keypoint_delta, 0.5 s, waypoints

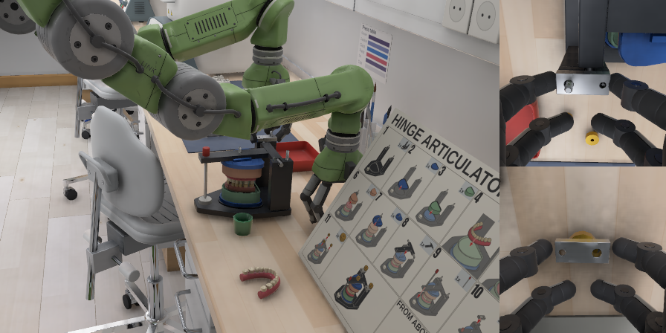R 179 524 940, 0 100 0, 96 0 28, 47, tips 19 -31 147, 18 32 147, -18 14 142, -18 -14 142. L 45 417 1109, 0 100 0, -96 0 -27, 37, tips 18 26 147, 18 -27 147, -18 -15 143, -18 15 143. Base. Camera 1396, 2 41 91, 100 -4 0

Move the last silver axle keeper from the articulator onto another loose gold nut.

R500496500495500499505500501t499497500i500502500m500519504r500481504 L500482500514500504486500496t500486496i500519494m500506498r500494498 B500500500
